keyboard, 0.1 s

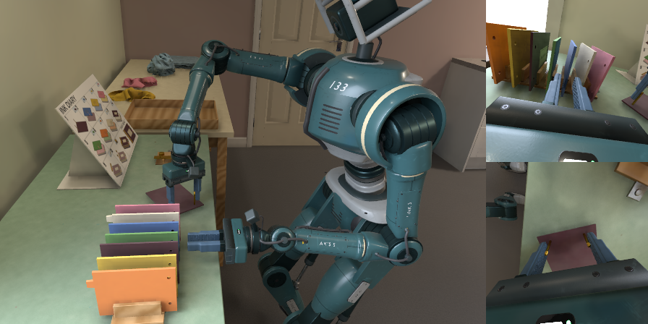R -140 566 869, -1 100 0, -78 -1 -63, 72. L -88 540 654, -99 0 -13, -13 -1 99, 22. Base. Camera 604, 2 45 89, 100 -5 0

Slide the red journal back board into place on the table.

R> d4 w3 q4 x6
